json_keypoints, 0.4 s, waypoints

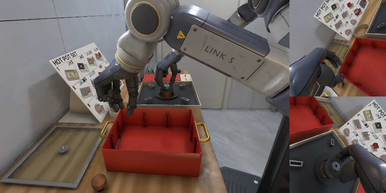R 403 69 113, -1 -1 -100, 74 67 -1, 19, tips 15 30 124, 24 65 125, 6 63 125, -9 41 57, -21 41 52. L 383 431 192, 0 0 -100, -97 26 0, 24, tips 15 -27 124, 24 -66 125, 7 -66 125, -10 -40 66, -21 -39 60. Base. Camera 161 735 399, 42 -80 -43, -89 -45 -5
{"right": {"points": [403.8, 69.5, 232.8, 388.6, 55.6, 113.0, 417.4, 81.8, 112.6], "thumb": [14.7, 30.0, 124.0], "index": [24.2, 65.0, 125.2], "middle": [5.8, 62.9, 125.1], "ring": [-9.5, 40.7, 57.3], "little": [-21.4, 40.6, 51.7]}, "left": {"points": [382.6, 431.2, 312.3, 361.4, 436.8, 192.3, 403.8, 425.4, 192.3], "thumb": [15.3, -27.3, 124.0], "index": [23.8, -66.4, 125.1], "middle": [6.6, -66.1, 125.1], "ring": [-9.8, -40.4, 65.8], "little": [-20.9, -39.2, 59.6]}, "base": [0.0, 0.0, 0.000]}

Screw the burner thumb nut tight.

{"right": {"points": [404.4, 70.1, 233.1, 392.2, 70.8, 113.1, 416.1, 67.9, 113.1], "thumb": [17.2, 42.0, 120.7], "index": [23.0, 57.9, 123.4], "middle": [5.7, 57.2, 123.0], "ring": [-10.3, 42.5, 56.1], "little": [-21.0, 40.7, 51.4]}, "left": {"points": [382.8, 431.5, 311.9, 361.4, 437.3, 191.9, 404.2, 425.8, 191.9], "thumb": [15.2, -27.4, 124.0], "index": [23.7, -65.7, 125.1], "ring": [-9.9, -40.3, 65.7], "little": [-20.7, -39.2, 59.7]}, "base": [-0.1, -0.4, 0.000]}
